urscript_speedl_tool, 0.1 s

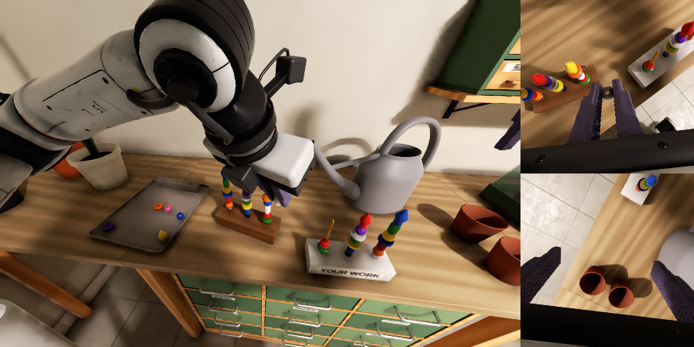R 418 120 192, 0 100 0, -24 0 97, 128. L 36 224 245, 29 87 40, 81 1 -59, 16. Base. Head 6 35. Camera 447, 0 57 82, 100 0 0

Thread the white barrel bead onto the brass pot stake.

speedl(in_tool([0.000, 0.000, 0.000, 0.00, 0.00, 0.00]), a=5) # right
rq_move(0) # right
speedl(in_tool([0.043, 0.194, 0.114, -0.18, -0.01, 0.32]), a=5) # left
rq_move(255) # left
set_base([0.000, 0.000, 0.00])
set_head([0.00, 0.00])
